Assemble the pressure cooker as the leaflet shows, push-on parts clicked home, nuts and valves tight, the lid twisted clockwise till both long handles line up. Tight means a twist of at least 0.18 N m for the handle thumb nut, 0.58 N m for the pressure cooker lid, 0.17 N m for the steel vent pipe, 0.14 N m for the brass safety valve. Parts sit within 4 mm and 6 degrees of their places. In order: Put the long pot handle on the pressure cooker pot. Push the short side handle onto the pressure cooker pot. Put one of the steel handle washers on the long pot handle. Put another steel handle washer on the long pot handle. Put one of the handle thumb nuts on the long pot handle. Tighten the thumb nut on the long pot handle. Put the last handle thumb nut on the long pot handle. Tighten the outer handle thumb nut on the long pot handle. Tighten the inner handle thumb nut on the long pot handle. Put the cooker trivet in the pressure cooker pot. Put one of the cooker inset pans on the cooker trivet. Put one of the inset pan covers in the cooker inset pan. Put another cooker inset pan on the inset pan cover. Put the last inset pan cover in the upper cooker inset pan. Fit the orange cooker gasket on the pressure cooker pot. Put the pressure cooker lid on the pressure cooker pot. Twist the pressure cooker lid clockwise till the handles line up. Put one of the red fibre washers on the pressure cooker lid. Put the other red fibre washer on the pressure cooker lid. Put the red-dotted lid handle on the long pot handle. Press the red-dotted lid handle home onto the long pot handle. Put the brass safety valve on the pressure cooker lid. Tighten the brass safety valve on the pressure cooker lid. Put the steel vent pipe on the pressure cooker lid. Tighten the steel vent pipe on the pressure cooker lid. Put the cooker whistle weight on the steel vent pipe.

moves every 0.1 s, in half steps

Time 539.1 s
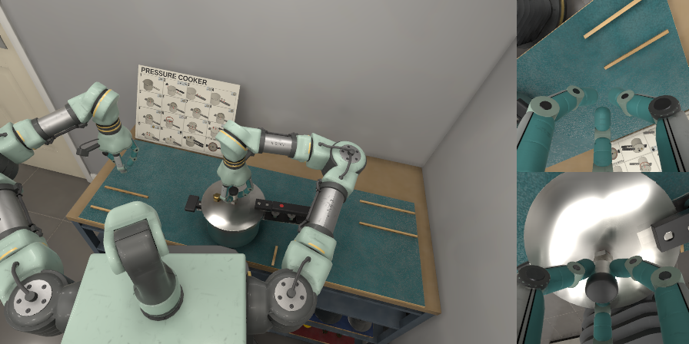C550 R498697391501600501543501410019t500482645i515508645m485509645e566645378 L414688410500600500404500529014t500515647i512493646m487492647e360643366

R501520496
R499520494
R499520494
R498518496
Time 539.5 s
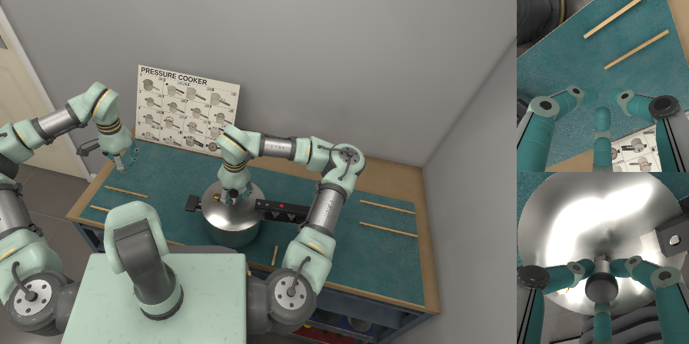C550 R499700391501600501543501410019t500482645i514508645m485508645e567647378 L414688410500600500404500529014t500515647i512493646m487492647e360643366

R499518494
hold
Ri469483476m532482476
R499510494
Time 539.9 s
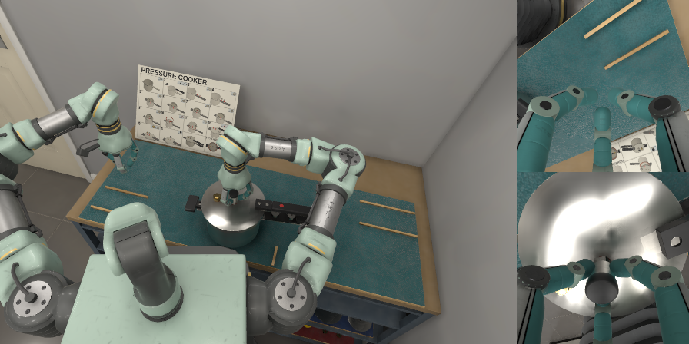C550 R499700391500600502543501410019t500482644i515508644m485509645e567648378 L414688410500600500404500529014t500515647i512493646m487492647e360643366

R499500494
R499494494
R499490494
R499488494
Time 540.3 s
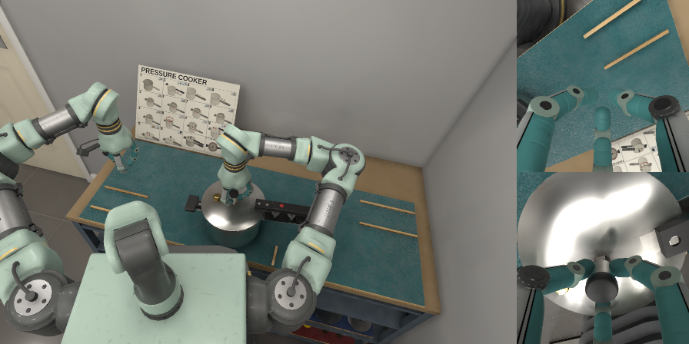C550 R499700391501600501543500410019t500482645i515507645m485509645e567647378 L414688410500600500404500529014t500515647i512493646m487492647e360643366

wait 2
Rt500519490i476487484m525485483
Rt500507497i491495495m509495495
Rt500499500i500501500m499500500
Rt500498500i501501500m498501500
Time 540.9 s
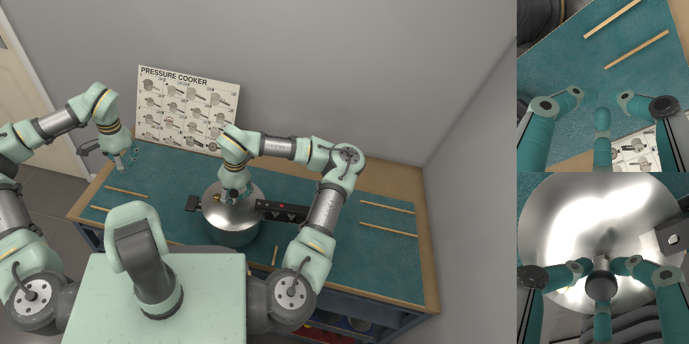C550 R499699391501600501543500410023t500479646i517508645m484509646e567647378 L414688410500600500404500529014t500515647i512493646m487492647e360643366

Rt500498499i502502500m497502500
Rt500497499i502502499m497502500
Rt500487500i512508500m488507501
Rt500476501i521513501m482511501
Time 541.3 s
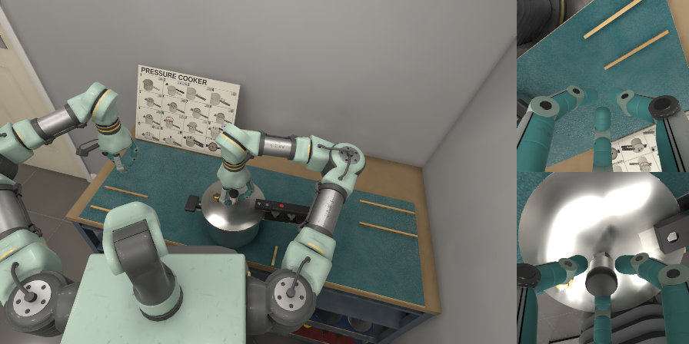C550 R498699391501600501544500410040t500470645i524513645m477513646e567646378 L414688410500600500404500529014t500515647i512493646m487492647e360643366

Rt500483501i517511501
Rm490506500
Ri503502500
Rm498501500
R501496498
